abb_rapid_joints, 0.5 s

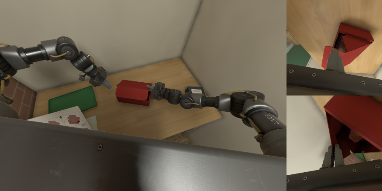R joints 55 24 -108 87 16 -11 4, 546 34 928, 47 80 -38, -62 -1 -79, 5. L joints 76 54 -92 105 -62 7 50, 468 273 1002, -4 -42 -90, 100 0 -5, 0. Torso joints 886. Base. Head 8 60. Camera 116 9 1565, 49 7 -87, 14 -99 0
T_ROB_R: MoveAbsJ [55.5,23.7,-108.5,87.4,15.7,-10.9,4.0], vmax, fine, tool0;
T_ROB_R: g_MoveTo 5.0;
T_ROB_L: MoveAbsJ [76.1,54.1,-91.8,105.0,-62.1,7.2,50.3], vmax, fine, tool0;
T_ROB_L: g_MoveTo 0.0;
Set_torso [886.3];
Set_base [0.0,0.0,0.0];
Set_head [7.8,60.3];

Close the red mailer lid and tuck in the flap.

T_ROB_R: MoveAbsJ [55.2,23.9,-108.4,87.1,16.1,-10.1,4.0], vmax, fine, tool0;
T_ROB_R: g_MoveTo 0.0;
T_ROB_L: MoveAbsJ [76.7,47.7,-91.6,105.0,-64.6,5.4,56.0], vmax, fine, tool0;
